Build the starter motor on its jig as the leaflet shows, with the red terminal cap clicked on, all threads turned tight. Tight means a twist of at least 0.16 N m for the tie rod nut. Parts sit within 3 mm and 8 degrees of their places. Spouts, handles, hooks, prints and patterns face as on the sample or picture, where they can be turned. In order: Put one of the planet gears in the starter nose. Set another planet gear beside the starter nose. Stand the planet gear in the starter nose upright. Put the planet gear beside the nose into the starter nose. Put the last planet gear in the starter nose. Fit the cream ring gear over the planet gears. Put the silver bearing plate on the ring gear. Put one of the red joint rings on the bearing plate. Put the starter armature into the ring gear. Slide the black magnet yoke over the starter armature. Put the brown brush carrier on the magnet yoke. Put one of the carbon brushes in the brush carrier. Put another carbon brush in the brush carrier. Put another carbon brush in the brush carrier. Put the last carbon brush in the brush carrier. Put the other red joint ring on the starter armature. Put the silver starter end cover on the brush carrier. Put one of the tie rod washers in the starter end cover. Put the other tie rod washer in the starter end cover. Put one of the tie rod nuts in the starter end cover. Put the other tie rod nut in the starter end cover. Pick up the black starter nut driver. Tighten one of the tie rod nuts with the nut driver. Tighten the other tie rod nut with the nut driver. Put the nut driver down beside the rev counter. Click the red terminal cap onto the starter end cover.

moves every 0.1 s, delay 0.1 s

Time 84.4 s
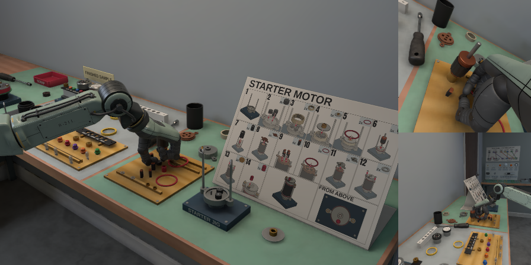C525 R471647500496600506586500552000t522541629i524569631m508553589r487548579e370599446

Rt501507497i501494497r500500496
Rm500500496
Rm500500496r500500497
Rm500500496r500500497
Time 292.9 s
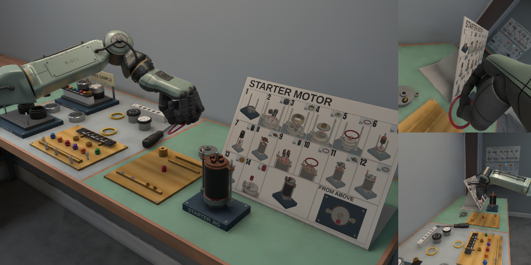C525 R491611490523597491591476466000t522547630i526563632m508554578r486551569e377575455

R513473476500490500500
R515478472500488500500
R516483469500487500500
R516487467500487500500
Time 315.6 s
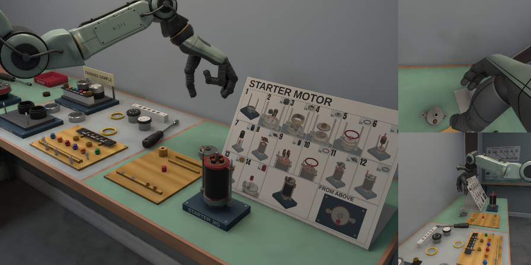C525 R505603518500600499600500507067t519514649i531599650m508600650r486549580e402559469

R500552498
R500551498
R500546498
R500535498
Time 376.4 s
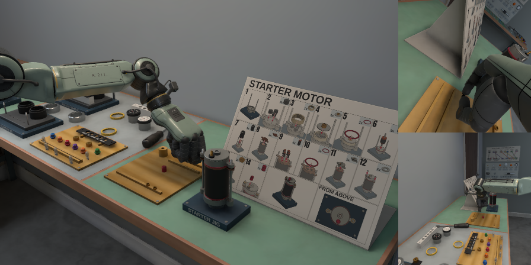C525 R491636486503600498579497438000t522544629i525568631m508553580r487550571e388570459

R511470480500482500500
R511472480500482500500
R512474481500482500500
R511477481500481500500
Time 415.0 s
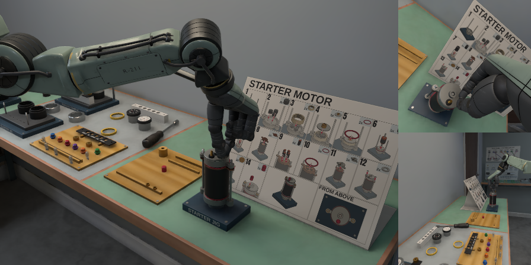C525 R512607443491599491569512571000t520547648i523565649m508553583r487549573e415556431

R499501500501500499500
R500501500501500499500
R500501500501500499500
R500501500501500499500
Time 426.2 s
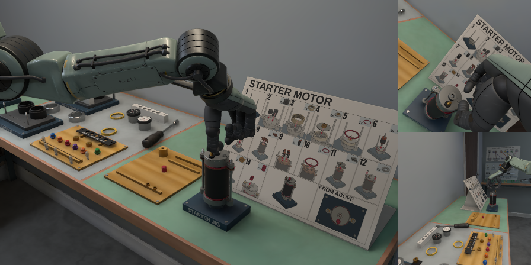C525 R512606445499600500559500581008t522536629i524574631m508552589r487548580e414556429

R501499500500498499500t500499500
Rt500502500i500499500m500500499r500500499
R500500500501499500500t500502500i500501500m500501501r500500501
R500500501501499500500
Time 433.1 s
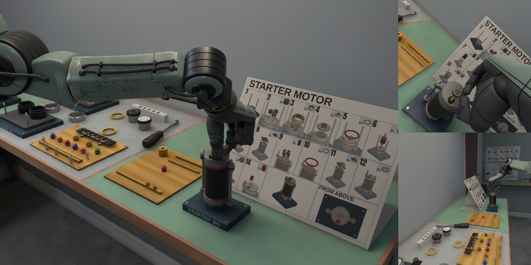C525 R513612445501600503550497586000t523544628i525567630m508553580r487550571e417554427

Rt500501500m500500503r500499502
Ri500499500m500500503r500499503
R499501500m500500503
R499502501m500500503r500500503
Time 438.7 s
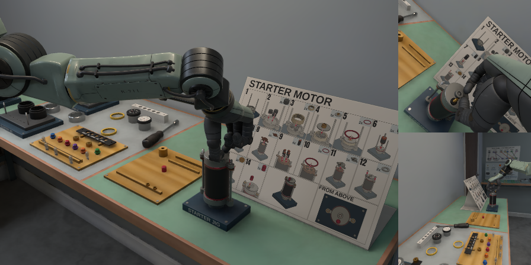C525 R512612446501600503550497586002t522541628i524572630m508552590r487549580e415555428

hold
hold
Rt500499501
hold
Ri500501501
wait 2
Ri499501500
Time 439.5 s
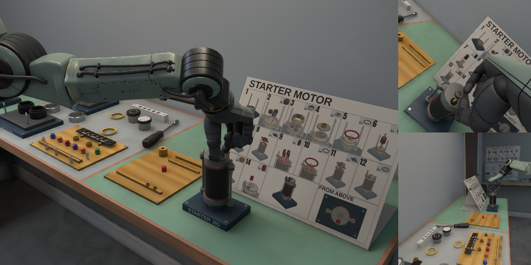C525 R512612446501600503550497586002t522541629i524572631m508552590r487549580e415555428

hold
hold
hold
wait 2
Ri499501501
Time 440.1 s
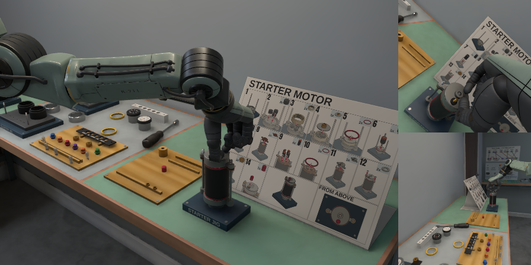C525 R512612446501600503550497586002t522541629i524572630m508552590r487549580e415555428

hold
hold
hold
hold
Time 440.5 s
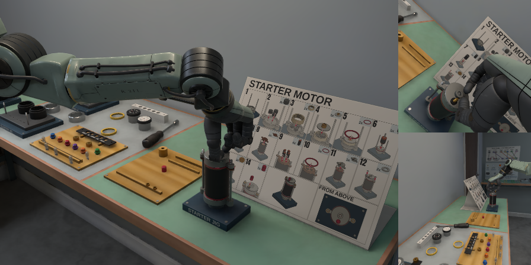C525 R512612446501600503550497586003t522541629i524572631m508552590r487549580e415555428

hold
hold
Rt499499501
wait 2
Rt500499500
hold
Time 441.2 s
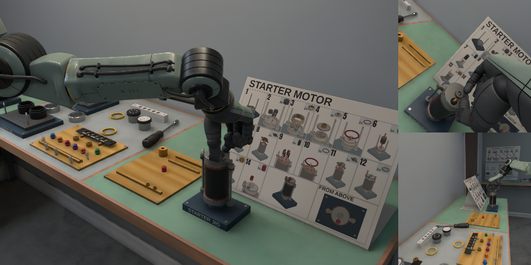C525 R512612446501600503550497586003t522541629i524572631m508552590r487549580e415555428

Rt500501500i500498500
Rt500505500i500495500
Ri501495500
Ri500495500
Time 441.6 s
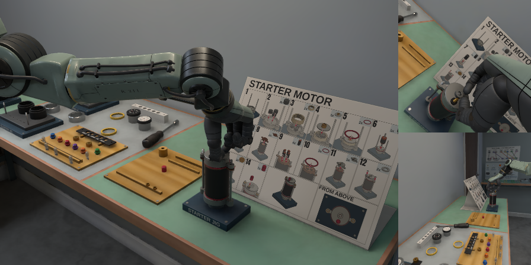C525 R512612446501600503550497586000t522544629i524568631m508552590r487549580e415555428

Rt500499500i500498500
Rt501500499i501498499m500500499r500500499
Rt501502498m500500496r500500496
Rt501503499i501498499
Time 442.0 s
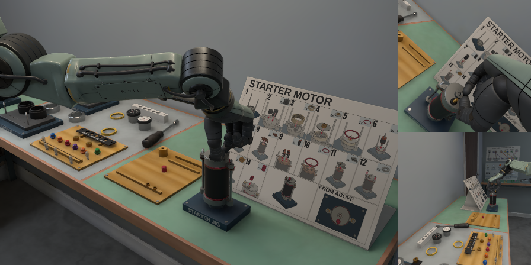C525 R512612446501600503550497586000t522544628i525567630m508552588r487549579e415555428

Rm500500496r500500496
Ri500497499m500500496r500500497
Rm500500496r500500497
hold
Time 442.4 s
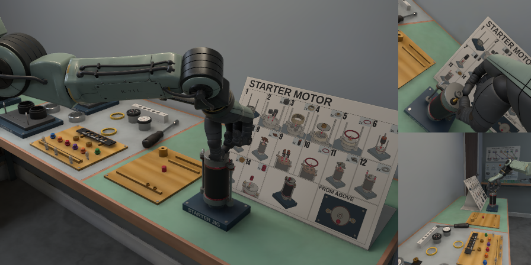C525 R512612446501600503550497586000t522544629i525568630m508552583r487549574e415555428

R500501500m500501497r500501498
R500500500
R500499499
R501499498
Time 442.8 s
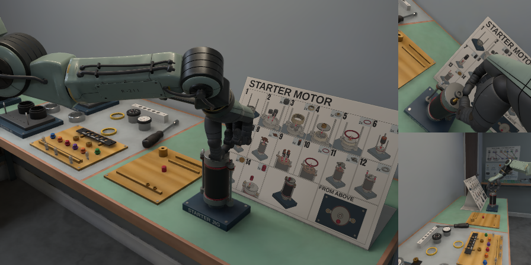C525 R512612446501600503550497586000t522544629i525567630m508553580r487550572e415555428

R502499497
R503498497i500498499m500500501
R502498498
Rm500499502r500500501
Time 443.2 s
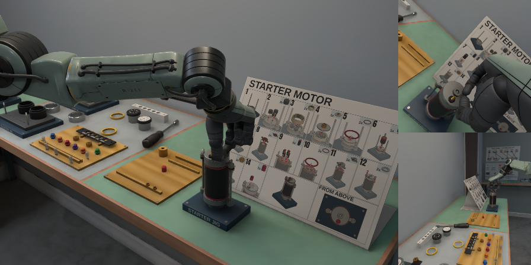C525 R513611444501600503550497586000t522544629i525567631m508553581r487550572e416554427

hold
hold
R501500499501500500500
R502500498501501501500
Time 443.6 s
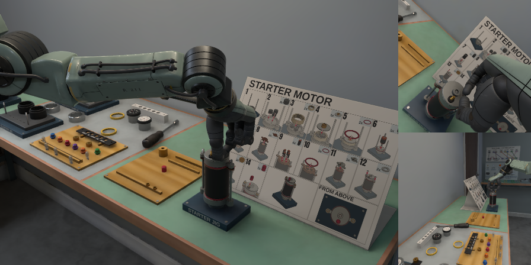C525 R513611445501600503550497586000t522544629i525567631m508552582r487550573e416554427

R502500497501502502500
R502500498501503502500
R502500498501503501500
R501500498501502501500
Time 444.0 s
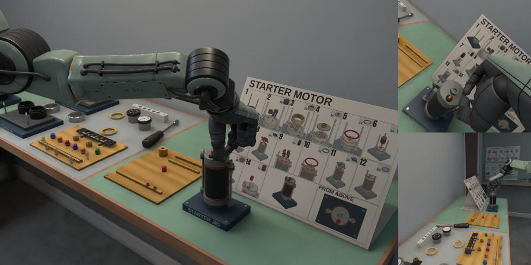C525 R514611444499600505553497584000t522544629i525567631m508552582r487550573e418553426

R501499498501502501500
R502499498501502502500
R503500498501502502500
R502500498501503501500
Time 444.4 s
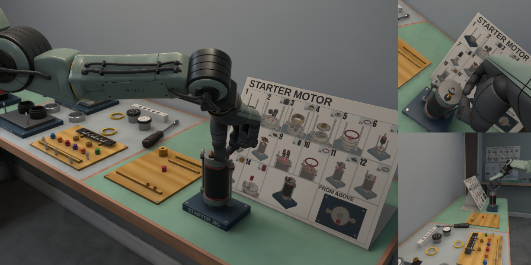C525 R515611443496600507556497583000t522544629i525567631m508552582r487550573e419551425

R501500498501503501500
R501500498501502502500
R502499498501502501500
R502500499501502501500
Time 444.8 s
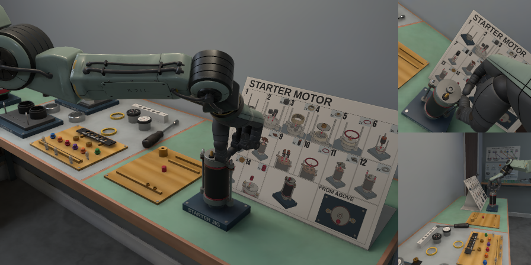C525 R515611442495600508559497580000t522544629i525567631m508552582r487550573e420550425

R502500499501502502500
R502500498501502502500
R502500498501502501500
R501500499501502500500
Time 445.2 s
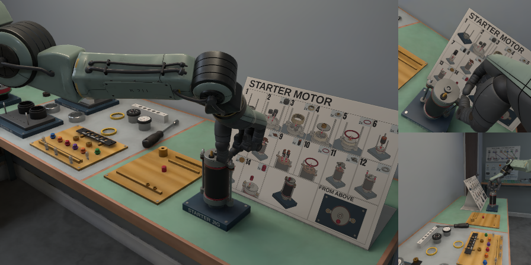C525 R516611441493599510562497578000t522544629i525567631m508552582r487550573e421549424

R501500499
R501500499500501501500
hold
hold
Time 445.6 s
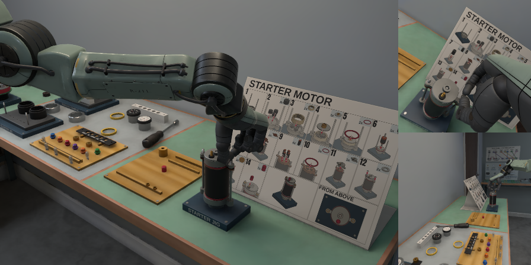C525 R517611441492599511563497577000t522544629i525567631m508552582r487550573e422549424

R500501500501501500500
R501501499
R500502499500501501500
R500502499
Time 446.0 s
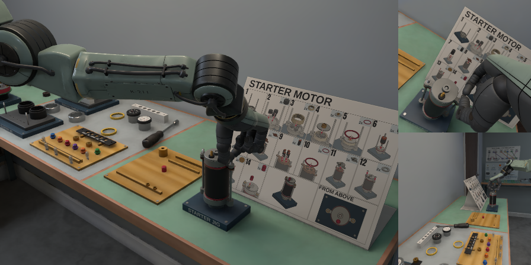C525 R517612441492599512564496577000t522544629i525567631m508552582r487550573e422548424

hold
hold
hold
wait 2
R500501500
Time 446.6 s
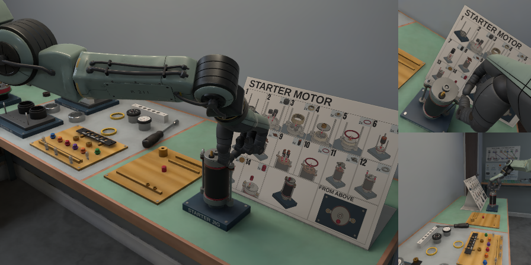C525 R517612441491599511565497576000t522544629i525567631m508552582r487550573e422548424

R500502500
hold
hold
R500501501
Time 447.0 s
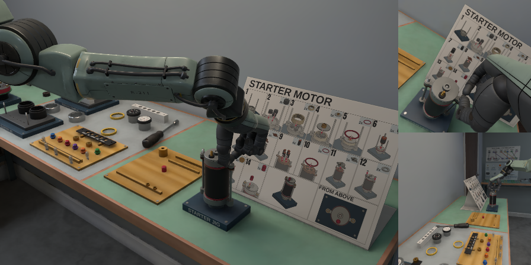C525 R517613441491599511565497576000t522544629i525567631m508552582r487550573e422548424

hold
hold
Rt500502499
hold
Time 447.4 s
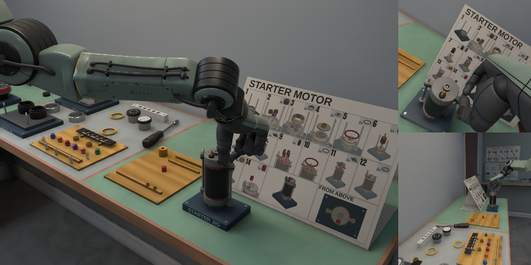C525 R517613441491599511565497576000t523544629i525567630m508552582r487550573e422548424

R499500500
hold
hold
hold
R499500499
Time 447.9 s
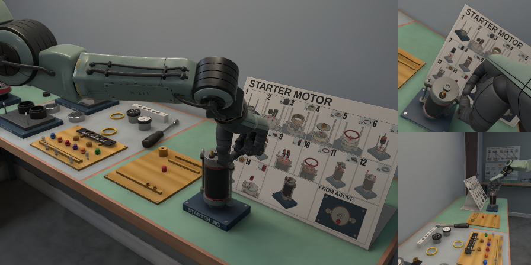C525 R517613441491599511565497576000t522544629i525567630m508552582r487550573e422548424

hold
hold
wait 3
R500501500
hold
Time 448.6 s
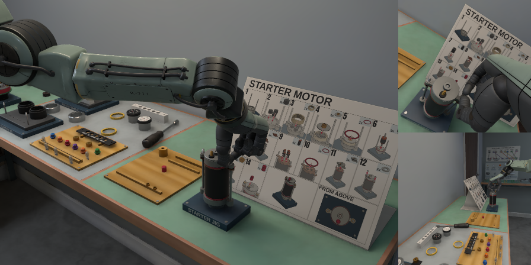C525 R517613440491599511565497576000t522545628i525567631m508552582r487550573e422548424

hold
hold
hold
R500501500
R500502500
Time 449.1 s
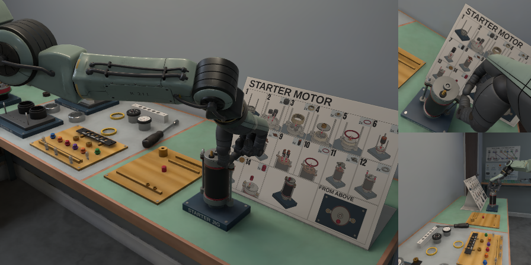C525 R517613440491599511565497576000t522545628i525567631m508552582r487550573e422548424

hold
hold
R500500500
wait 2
R500502500
R500503500
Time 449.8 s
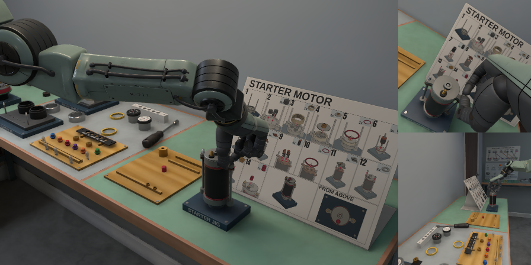C525 R517614440491599511565497576000t522545628i525567631m508552582r487550573e422548423

hold
hold
Rt500501499
Rt500501500i500499500
Rt500499500i500501500
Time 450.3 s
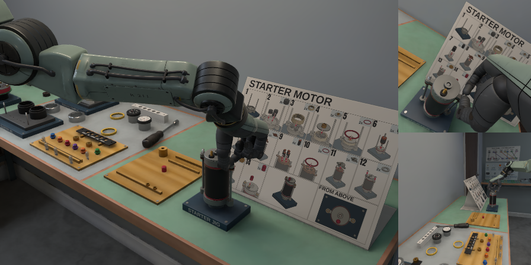C525 R517615440491599511565497576000t522545628i525567631m508552582r487550573e422548423

hold
Rt500498500i500502500
Rt500497500i499504500m500500502r500499502
Rt500497500i499504500m500500503r500499504
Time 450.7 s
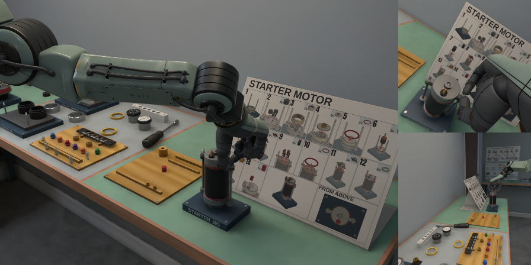C525 R517615440491599511565497576000t522544628i525568631m508552582r487550573e422548423

Rr500499505
Rm500500503r500500504
Rt500499500
Rm500500503r500500502
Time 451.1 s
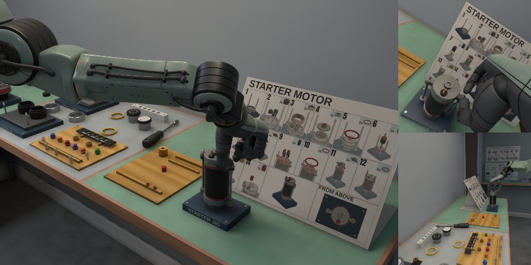C525 R517615440491599511565497576003t522541628i524572631m508552585r487549578e422548423

Rm499500503
hold
hold
R500494500
R499487500
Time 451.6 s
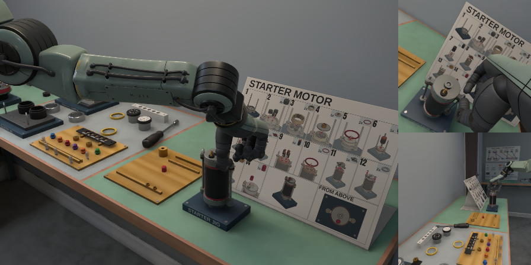C525 R517614440491599511565497576003t522540628i524573631m508552589r487549580e422548423

R497479502500499499500
R491475505500498499500
R479482513500495499500
R468492521500491498500
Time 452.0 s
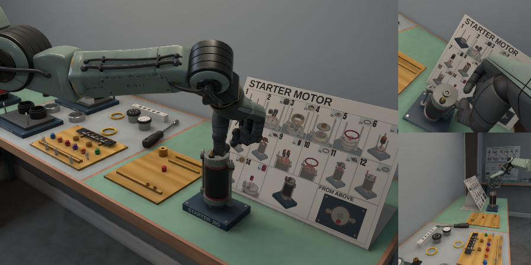C525 R514605442493599511563496578003t522540628i524573631m508552589r487549580e419551424

R462503525500490497500
R461510525500490497500
R462517523500490497500
R465523521500490497500
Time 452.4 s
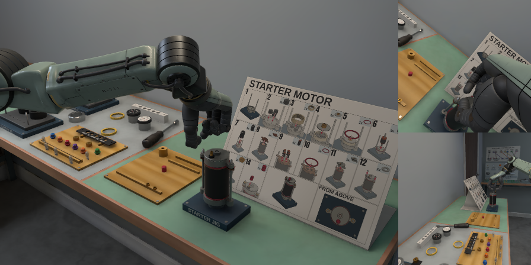C525 R498607452497600509551494586003t522540628i524573631m508552589r487549580e406562429

R467528519500491498500
R469531518500491498500
R471533517500492498500
R472535515500493498500
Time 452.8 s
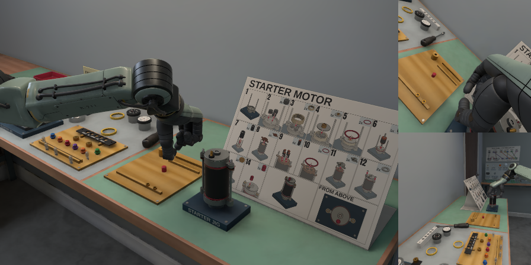C525 R482621461500600508537492593003t522540628i524573631m508552589r487549580e390572434

R475534513501494498500
R478531511501494498500
R484524508500496499500
R490516505500498499500
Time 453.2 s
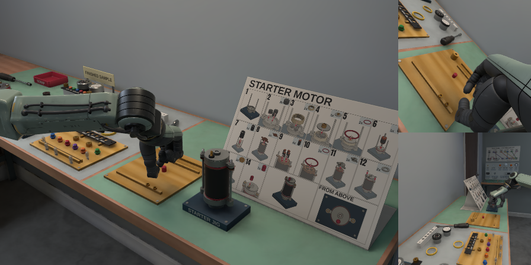C525 R473634466502600509529491595003t522540628i524573631m508552589r487549580e383575435

R495508503
hold
R500500500500499500500
hold
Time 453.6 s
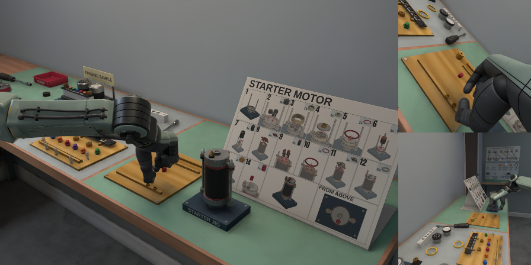C525 R471637467503600509527491596003t522540628i524573631m508552589r487549580e381575436

hold
R500499500
hold
R500504500t500499500i500501500
R500512499500501500500
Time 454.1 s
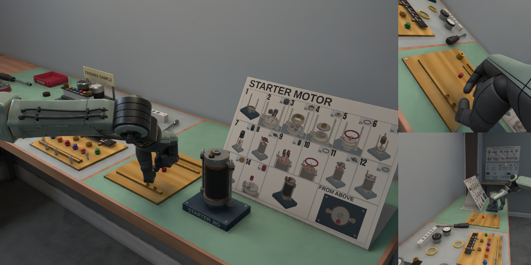C525 R471637467503600509527491596003t522540628i524573631m508552589r487549580e381575436

R501518499
R501520499500501500500
R500518500
R499515500
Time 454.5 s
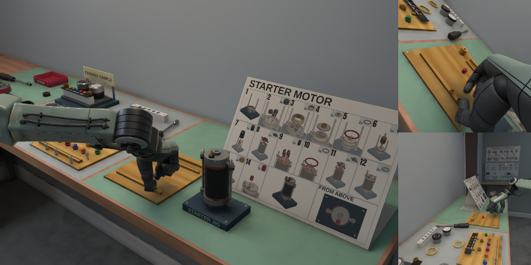C525 R472643467502600509528490595005t522539628i524573631m507552589r487549580e382575436

R499510500
R500504500
hold
hold
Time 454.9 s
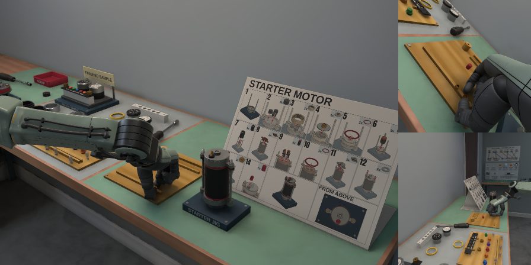C525 R472648467502600509529491595005t522539628i524573631m507552589r487549580e383575436

Rt500501500i500498500
Rt500505500i500495500
R500501499
Rt500499500i501495500
Rt500499500i501495500
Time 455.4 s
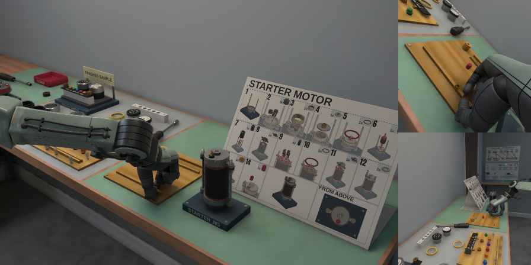C525 R471648466503600509529491595000t522542629i524569631m507552589r487549580e383575436

Rt500500499i500499499
Rt500502499i500499498m500500499r500500498
Rt500503499m501500497r500500496
Rt500503499i500498499m501500496
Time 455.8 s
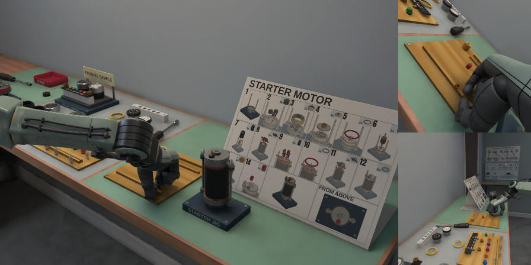C525 R472648466503600509529491595001t522540628i525568630m508552589r487549580e383575436

Ri500498500m500500496r500500497
R500500501m500500497r500501497
Rm500500498
Rt500503499
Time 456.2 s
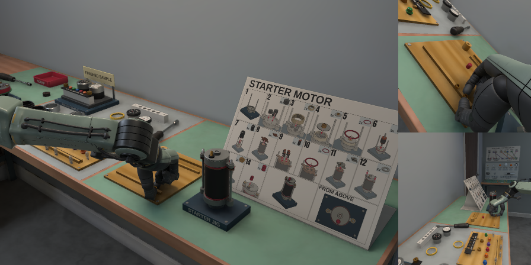C525 R472648466503600509529491595000t522541628i525567630m508552584r487549575e383575436

hold
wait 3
R500499500
R500498500t500504499m500501499r500500499
R500497500m500501498
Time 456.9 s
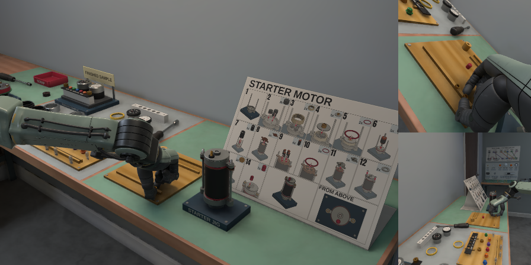C525 R472648466502600509529491595000t522541629i525567631m508552583r487550574e383575436

R500496500
R500494500r500500499
R500492501
Rt500503498m500500499
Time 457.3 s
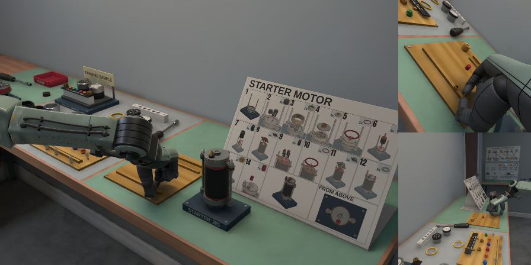C525 R471646466503600509529491595000t523541629i525567631m508553581r487550573e382575436

R500499500i500498499
Rt500502499m500499500
Rm500499501r500500501
R501498500
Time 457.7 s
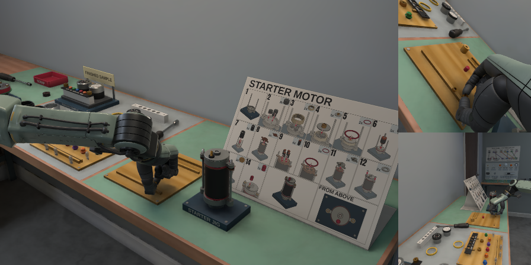C525 R472645467503600509529491595000t522543628i525567631m508553581r487550572e382575436

R503492499500501500500
R506483497500503500500
R512473494500506500500
R519464492500509500500
